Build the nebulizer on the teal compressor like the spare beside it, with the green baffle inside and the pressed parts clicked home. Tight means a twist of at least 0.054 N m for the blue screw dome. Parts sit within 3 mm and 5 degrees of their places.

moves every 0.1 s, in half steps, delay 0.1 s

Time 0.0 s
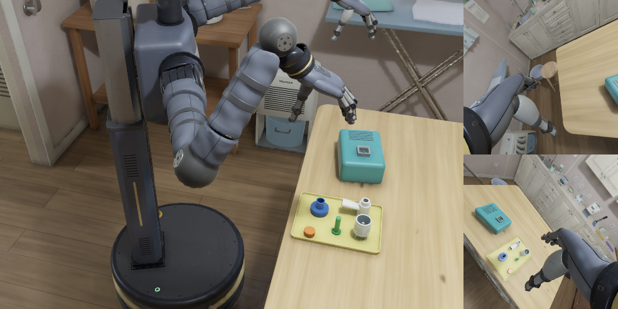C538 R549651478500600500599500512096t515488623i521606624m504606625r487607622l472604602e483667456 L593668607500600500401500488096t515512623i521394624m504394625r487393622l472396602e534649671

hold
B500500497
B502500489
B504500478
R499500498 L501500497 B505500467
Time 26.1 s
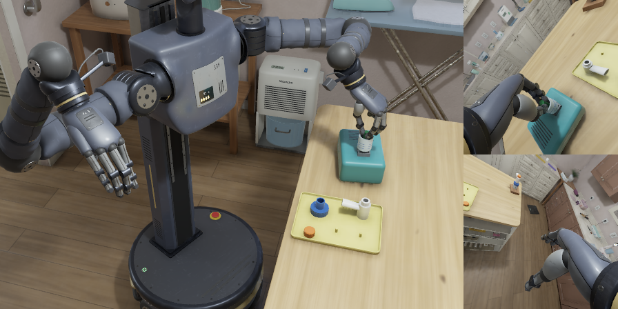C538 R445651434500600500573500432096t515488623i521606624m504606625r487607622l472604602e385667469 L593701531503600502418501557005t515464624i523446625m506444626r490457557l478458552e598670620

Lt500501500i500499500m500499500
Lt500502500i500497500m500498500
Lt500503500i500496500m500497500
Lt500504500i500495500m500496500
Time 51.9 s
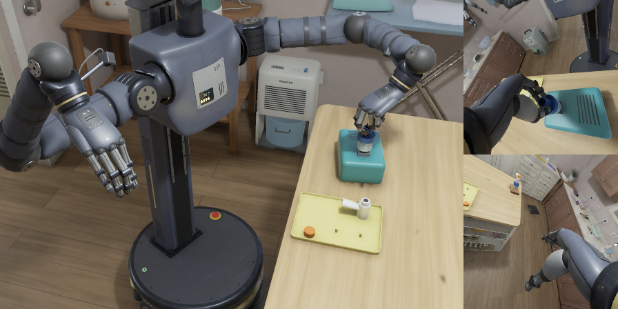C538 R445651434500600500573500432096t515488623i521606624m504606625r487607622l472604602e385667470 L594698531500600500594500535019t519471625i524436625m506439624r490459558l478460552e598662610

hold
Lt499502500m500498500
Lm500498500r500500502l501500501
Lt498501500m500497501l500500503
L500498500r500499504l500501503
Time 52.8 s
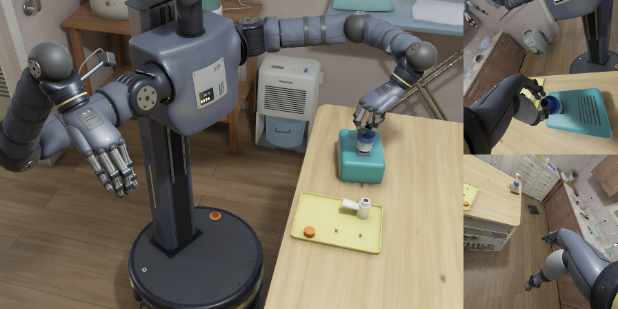C538 R445651434500600500573500432096t515488623i521606624m504606625r487607622l472604602e385667470 L594694531500600500593500536028t516475624i524432625m507432625r491459563l479462556e598660609

L495476458499470498500t499508500i500492500m500491500l500500501e497480488
L492498451499466498500r500500502l500499501e497484488
L491514446500464500500r500500502l500500501
L491520446498462501500
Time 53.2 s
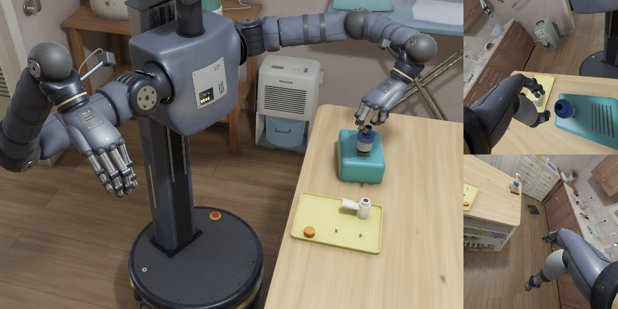C538 R445651434500600500573500432096t515488623i521606624m504606625r487607622l472604602e385667470 L592690522500600500583500555042t515482624i524425625m507424625r490459565l479462558e597658606

L491524446498462501500l500499501
L491524446500462500500
L491524446499462498500
L491522446499464498500
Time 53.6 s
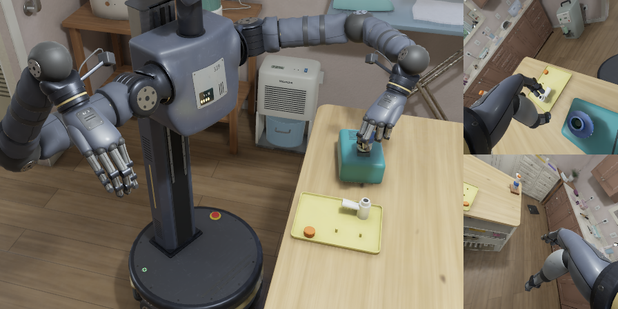C538 R445651434500600500573500432096t515488623i521606624m504606625r487607622l472604602e385667470 L590695510500600501564500577044t515483624i524424625m507423625r490459566l478461559e596658602

L492524448500464500500e495490477
L491524446500462500500
L491528446499462498500
L490536447497462499500
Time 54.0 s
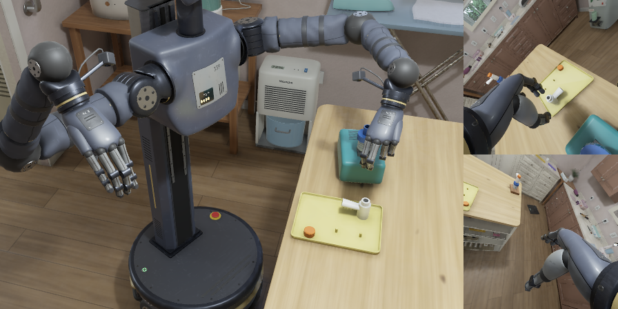C538 R445651434500600500573500432096t515488623i521606624m504606625r487607622l472604602e385667470 L588701498500600501541499591044t515483624i524424625m507423625r490459566l478461559e595656596

L493546452497466499500
L494554461500472500500
L495550474500482500500
L498538489e498506489
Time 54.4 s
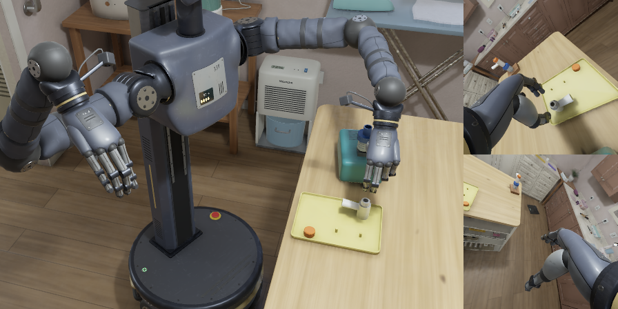C538 R445651434500600500573500432096t515488623i521606624m504606625r487607622l472604602e385667470 L587711488499600501519499598044t515483624i524424625m507423625r490459566l478461559e594658590

L499522498499498498500
hold
hold
hold
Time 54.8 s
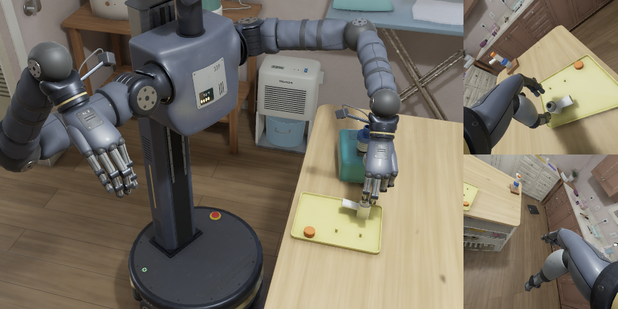C538 R445651434500600500573500432096t515488623i521606624m504606625r487607622l472604602e385667470 L587715487500600500517500599044t515483624i524424625m507423625r490459566l478461559e594658590

hold
L501516502m500501500
L499532503t500495500i500502500m500502500
L498542501t500497500i500503500
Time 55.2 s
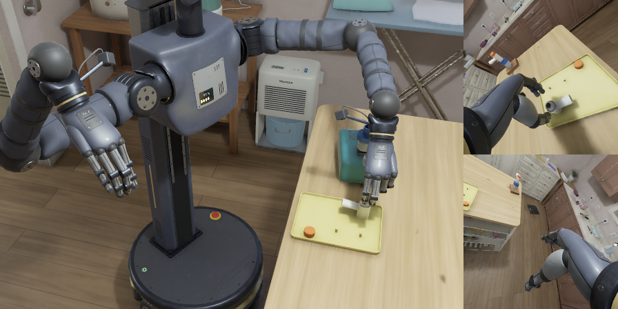C538 R445651434500600500573500432096t515488623i521606624m504606625r487607622l472604602e385667470 L587718488500600500517500599043t515482624i524424625m507424625r490459566l478461559e594660590

L500544500t500496500i500502500
L500540500t501491499i499505500m500504500r500500498l501500498
L501532502t500499500i500501500m500501500r500501500l501500500
L500516500t500493499i500504499m500504499r500500499l501500499
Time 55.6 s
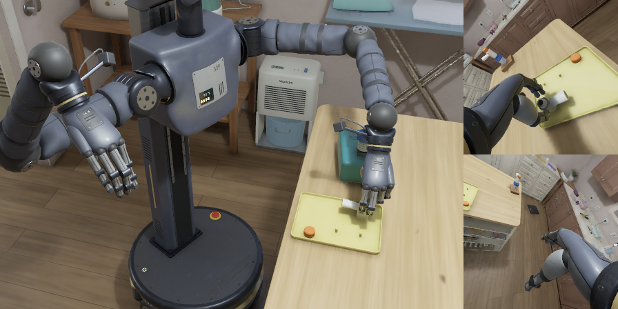C538 R445651434500600500573500432096t515488623i521606624m504606625r487607622l472604602e385667470 L587726488500600500517500599032t516475624i523429625m507427625r490459565l479461558e594664589

Lt499504501i500498500m500500501r500500501l500500501
Lm500500501r500500501l500500501
Li500502501m500502501
Li500509500m500505500
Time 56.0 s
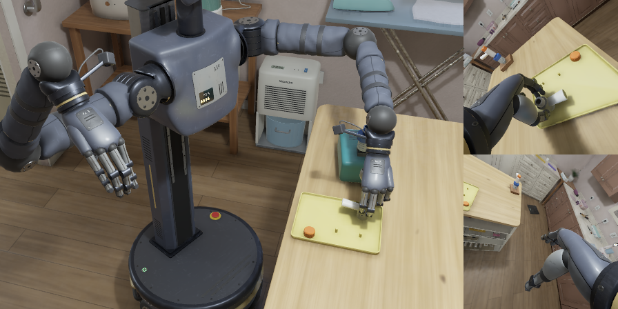C538 R445651434500600500573500432096t515488623i521606624m504606625r487607622l472604602e385667470 L587727488500600500517500599036t515478624i523428625m507428626r490460566l479461559e594665589

Li500507500m500506500
Li500505500m500505500
Li500503500m500505500
Lt501494499m500502499r500500499
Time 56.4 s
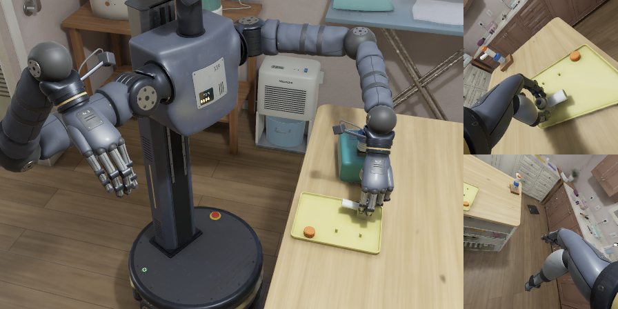C538 R445651434500600500573500432096t515488623i521606624m504606625r487607622l472604602e385667470 L587727488500600500517500599029t515479625i524436625m507435626r490460566l479461559e594665589

Lt501487498i499505499m500504498r500500497l500500498
Lt502482496i499507498m499506497
Lt501483496i499508497m499507497r500500497l501500497
Lt501484496i499510497m499509497r500500497
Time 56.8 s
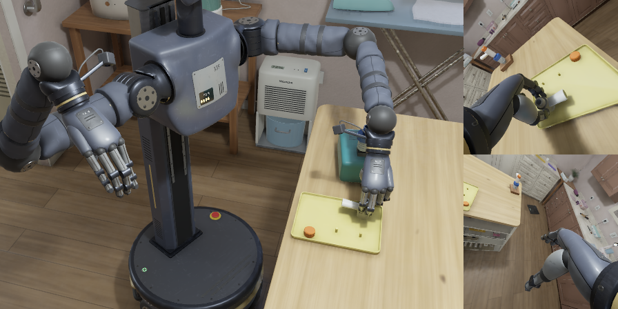C538 R445651434500600500573500432096t515488623i521606624m504606625r487607622l472604602e385667470 L587727488500600500517500599023t515474624i524437625m506435625r490460563l479461557e594665589

Lr500500497l501499498
Lr500500497l501500498
Lt502484496m500507497r500500497l500500498
L500498500
L500484500r500499497l500500498
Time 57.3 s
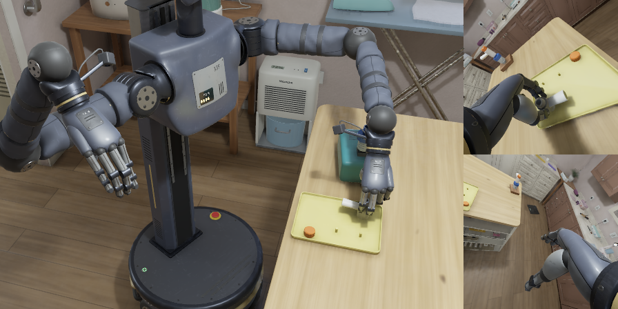C538 R445651434500600500573500432096t515488623i521606624m504606625r487607622l472604602e385667470 L587727488500600500517500599023t515475624i524438625m506436625r490460560l479460554e594665589

L499464503500498500500e499474506
L501444509500490500500
L504434517500482500500t501483496r500499499l500499499
L502438525500474500500
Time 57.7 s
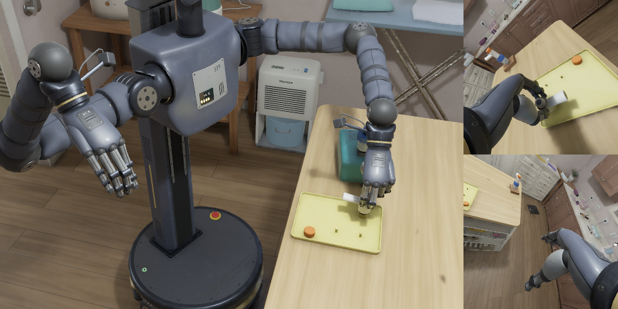C538 R445651434500600500573500432096t515488623i521606624m504606625r487607622l472604602e385667470 L587718489500600500512500599023t515475624i524438625m506437625r490459557l479460553e594657592

L503450531500466500500
L505460533500464500500r499499499l500499499e496448534
L506466532500464500500e493452530
L506470532500464500500e492458524
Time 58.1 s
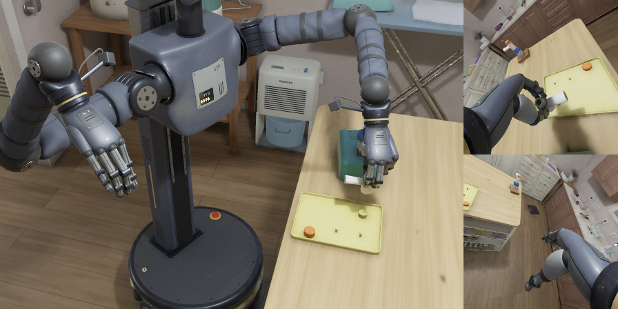C538 R445651434500600500573500432096t515488623i521606624m504606625r487607622l472604602e385667470 L588708495500600500487500599023t514475624i524438625m506436625r490458557l478459552e593647599

L506470532501462502500e492462524
L505468533501462502500
L505470533500464500500
L505470533500464500500
